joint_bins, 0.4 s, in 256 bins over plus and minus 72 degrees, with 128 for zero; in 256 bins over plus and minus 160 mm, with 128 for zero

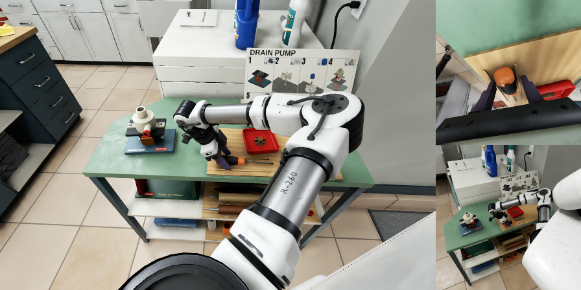R joints 68 104 -109 110 -95 97 -23, 632 -236 29, -25 -46 -85, 89 -45 -2, 54. Torso joints 600. Base. Head -24 48. Camera 242 -32 590, 61 -27 -74, -40 -92 0

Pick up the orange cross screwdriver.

128 128 128 128 128 128 128 34 128 128 128 128 128 128
